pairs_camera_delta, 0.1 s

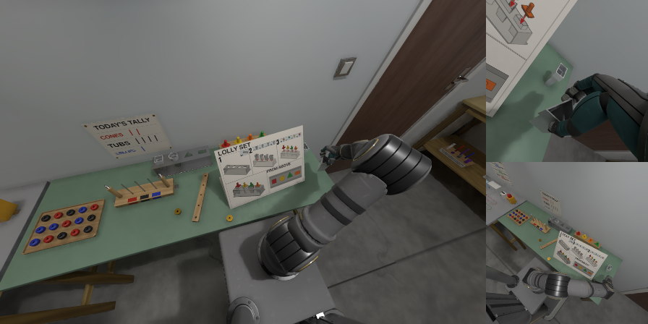R 394 -11 780, 0 60 80, -10 -80 60, 38, tips 13 13 105, 18 63 105, 3 65 105. Base. Camera 757, 0 -60 -80

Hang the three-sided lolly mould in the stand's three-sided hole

position x=-9 y=-44 z=-23 rotation rx=+0.0 ry=-0.2 rz=-1.0 grip=-15 thumb thumb_x=+0 thumb_y=+3 thumb_z=-1 index index_x=+0 index_y=+0 index_z=+0 middle middle_x=+0 middle_y=-2 middle_z=+0 | base forward=+0 left=+0 turn_left=+0.0
